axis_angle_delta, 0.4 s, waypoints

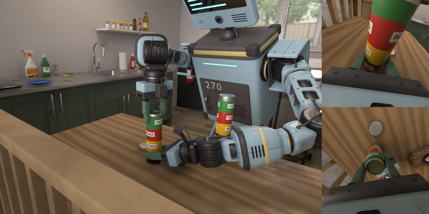R 577 38 1009, 0 0 -100, -99 12 0, 52. L 576 36 882, 23 -93 -30, -97 -24 1, 53. Base. Camera 1002 526 1236, -65 -70 -28, -74 68 2

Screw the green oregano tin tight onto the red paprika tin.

right position: 0.1 -0.2 0.0; rotation: -0.89 0.10 -0.44 1.2; gripper: 6.8
left position: -0.1 0.1 -0.7; rotation: 0.84 0.50 0.22 0.5; gripper: 4.1
base: 0.0 0.0 0.0
